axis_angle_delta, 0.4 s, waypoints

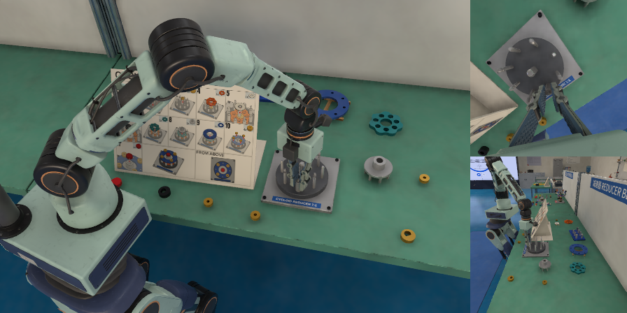R 390 -357 68, 0 0 -100, -18 -98 0, 14. Base. Camera -341 -643 1024, 57 37 -74, 47 -88 -8

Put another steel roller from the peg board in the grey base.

position: 0.0 0.0 0.2; gripper: 2.5
